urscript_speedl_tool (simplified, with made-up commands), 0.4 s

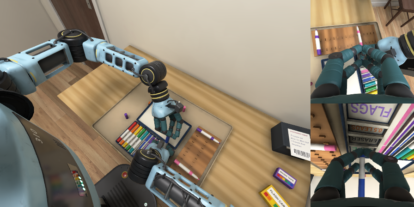R 12 603 176, 26 86 44, -86 0 52, 0, tips 19 -5 131, 19 9 130, -19 12 131, -19 -14 131. L 43 491 201, 27 77 -58, -78 -17 -60, 0, tips 19 6 131, 19 -7 131, -19 -6 131, -19 7 131. Base. Camera 1431, -3 83 56, 100 3 0

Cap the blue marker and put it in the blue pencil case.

right: speedl(in_tool([0.001, 0.000, 0.000, 0.00, 0.00, 0.00]), a=5)
right: rq_move(255)
right: set_thumb([0.000, 0.000, 0.000])
right: set_index([0.000, 0.000, 0.000])
right: set_middle([0.000, 0.000, 0.000])
right: set_ring([0.000, 0.000, 0.000])
left: speedl(in_tool([0.001, 0.000, -0.002, 0.00, 0.00, 0.00]), a=5)
left: rq_move(255)
left: set_thumb([0.000, 0.003, 0.001])
left: set_index([0.000, 0.000, 0.000])
left: set_middle([0.000, 0.000, 0.000])
left: set_ring([0.000, 0.000, 0.000])
set_base([0.000, 0.000, 0.000])
